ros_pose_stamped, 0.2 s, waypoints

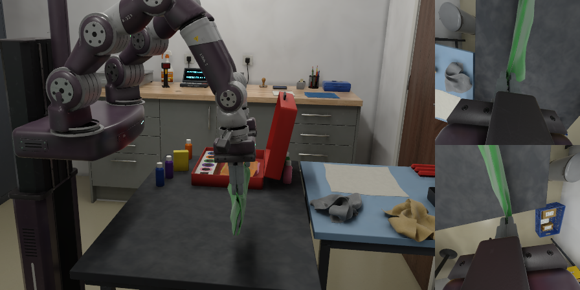R 476 -238 208, 9 -1 -100, 100 -1 9, 4. L 482 -43 210, 19 -10 -98, -98 1 -19, 8. Base. Camera 529 -1173 586, -11 96 -28, 99 11 1
right_pose: {position: {x: 0.4763, y: -0.2378, z: 0.2083}, orientation: {x: 0.711, y: 0.701, z: 0.030, w: 0.036}}
right_gripper: {position: 0.0038}
left_pose: {position: {x: 0.4820, y: -0.0425, z: 0.2095}, orientation: {x: -0.697, y: 0.709, z: -0.103, w: 0.031}}
left_gripper: {position: 0.0083}
base: {forward: 0.0000, left: 0.0000, turn_left: 0.000}

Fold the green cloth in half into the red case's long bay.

right_pose: {position: {x: 0.4765, y: -0.2388, z: 0.2080}, orientation: {x: 0.711, y: 0.701, z: 0.029, w: 0.038}}
right_gripper: {position: 0.0000}
left_pose: {position: {x: 0.4822, y: -0.0427, z: 0.2094}, orientation: {x: -0.697, y: 0.709, z: -0.102, w: 0.031}}
left_gripper: {position: 0.0065}
base: {forward: -0.0057, left: 0.0152, turn_left: 0.000}
